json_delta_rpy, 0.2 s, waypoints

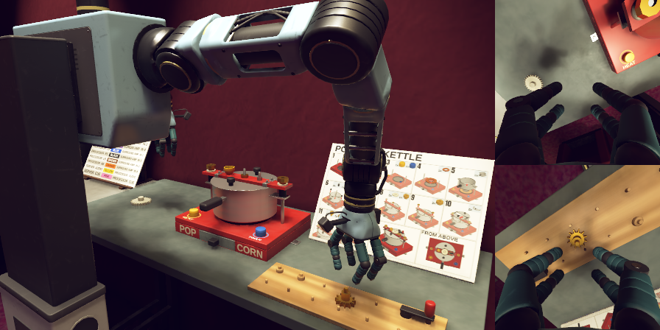R 273 -478 906, 0 1 -100, 51 86 0, 40, tips 19 -28 131, 19 29 131, -19 29 131, -19 -28 131. L 406 216 1052, 0 1 -100, -50 -86 -1, 41, tips 18 28 131, 19 -29 131, -19 -28 131, -19 28 131. Base. Camera -400 -687 1301, 79 56 -25, 57 -82 -1

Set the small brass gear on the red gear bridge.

{"right": {"position": {"x": -0.4, "y": 0.1, "z": -31.0}, "rotation": {"roll": -0.2, "pitch": 0.2, "yaw": 0.0}, "grip": 0.29, "thumb": {"thumb_x": 0.0, "thumb_y": 4.4, "thumb_z": 0.0}, "index": {"index_x": 0.0, "index_y": -4.9, "index_z": 0.0}, "middle": {"middle_x": 0.0, "middle_y": -3.3, "middle_z": 0.0}, "ring": {"ring_x": 0.0, "ring_y": 4.5, "ring_z": 0.0}}, "left": {"position": {"x": 0.1, "y": -0.2, "z": 0.0}, "thumb": {"thumb_x": 0.1, "thumb_y": 0.3, "thumb_z": 0.0}, "middle": {"middle_x": 0.0, "middle_y": 0.5, "middle_z": 0.0}, "ring": {"ring_x": 0.0, "ring_y": -0.2, "ring_z": -0.1}}}
